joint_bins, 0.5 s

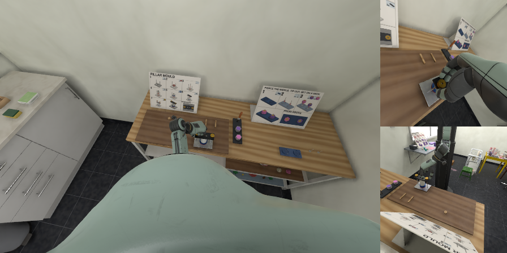R joints 3 2 102 -37 -90 66, 528 -143 149, 0 -5 -100, 28 -96 5, 34, tips 19 30 149, 30 83 150, 8 83 149, -13 49 79. Torso joints 834. Camera 97 -13 979, 51 -10 -86, -19 -98 0

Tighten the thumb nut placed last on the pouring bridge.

146 109 149 163 175 51 76 128 128 128 128 128 128 128 128 128 128 128 128 128
